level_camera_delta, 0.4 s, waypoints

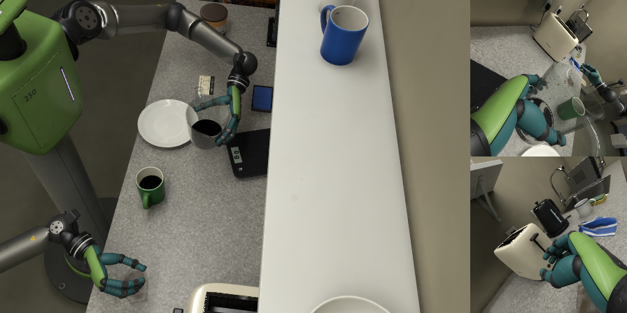R -166 996 317, 97 23 0, 2 -10 -99, 17, tips 14 31 124, 21 63 125, 4 63 125, -12 64 122, -27 65 109. L -21 974 753, -83 30 -48, -55 -22 81, 96, tips 14 10 123, 21 -111 121, 5 -110 124, -12 -107 122, -28 -104 103. Camera 2040, 5 83 55, 100 -6 0

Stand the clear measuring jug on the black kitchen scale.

R500500500500500500501t500500500i500500500m500500500r500500500l500501500 L591507505490482496495t498481502i500518505m500517502r501510502l499500500
